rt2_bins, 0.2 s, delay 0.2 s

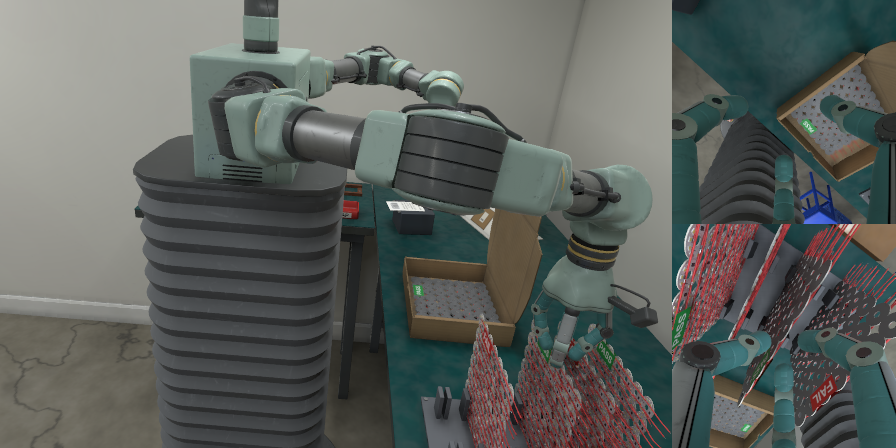R 531 -346 223, 0 0 -100, -100 0 0, 28, tips 0 -21 147, 20 11 147, -19 11 147. L 442 310 250, 7 1 -100, 98 -18 7, 69, tips 0 43 147, 37 -21 147, -37 -21 147. Base. Camera 196 -945 661, -1 91 -41, 100 4 7

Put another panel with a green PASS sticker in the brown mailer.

0 129 128 125 128 128 128 231 128 130 128 126 127 128 130 127 128 128 128 128 128 128 128 130 128 128 128 128 128 128 128 128 128 128 128 128
